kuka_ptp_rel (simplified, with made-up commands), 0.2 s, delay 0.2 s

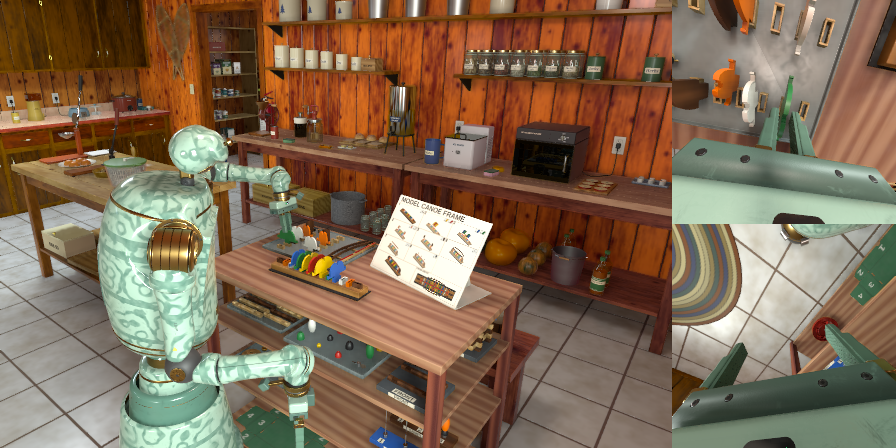R joints 6 -2 11 106 136 124 125, 372 -295 617, 0 0 -100, 0 100 0, 110. L joints 96 97 -90 105 -112 91 -68, 400 519 882, 12 -12 -99, -74 -67 -1, 16. Torso joints 241. Base. Camera 307 -1350 1569, 15 93 -34, 99 -15 0

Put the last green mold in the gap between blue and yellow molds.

R: PTP_REL {A1 0.03, A2 0.00, A3 -0.01, A4 -0.05, A5 -0.01, A6 0.00, A7 0.01}
L: PTP_REL {A1 -0.30, A2 -0.29, A3 -0.30, A4 -0.23, A5 0.18, A6 -0.73, A7 0.30}
